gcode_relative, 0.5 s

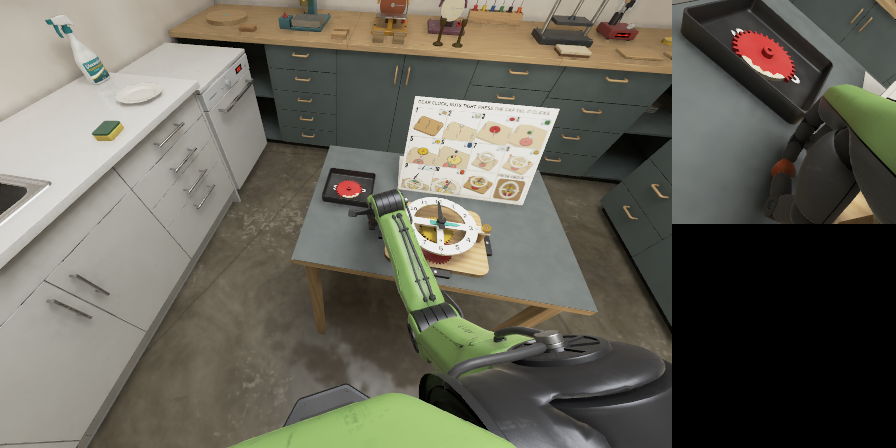R 592 -270 11, 0 0 -100, 94 -33 0, 5, tips 18 32 107, 18 60 108, 6 45 63, -10 42 56. Base. Camera 123 -21 669, 59 -17 -79, -27 -96 0

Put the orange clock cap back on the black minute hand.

G91 G1 X-20.9 Y-33.5 Z71.0 A0.0 B-0.1 C-9.3 S0.0
